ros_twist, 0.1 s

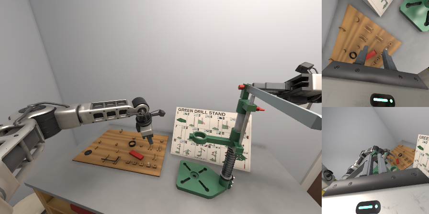R 565 -115 450, -6 100 0, 87 5 -49, 15. L 536 262 170, 34 -1 -94, -81 -52 -29, 42. Base. Head 22 20. Camera 126 36 511, 87 36 -34, 38 -92 0

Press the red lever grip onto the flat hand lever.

right_twist: {linear: {x: 0.000, y: 0.000, z: 0.000}, angular: {x: 0.00, y: 0.00, z: 0.00}}
right_gripper: {position: 0.005}
left_twist: {linear: {x: 0.003, y: 0.085, z: -0.092}, angular: {x: 0.47, y: 0.29, z: -0.49}}
left_gripper: {position: 0.042}
cmd_vel: {linear: {x: 0.000, y: 0.000}, angular: {z: 0.00}}
head: {pan: 0.00, tilt: 0.00}
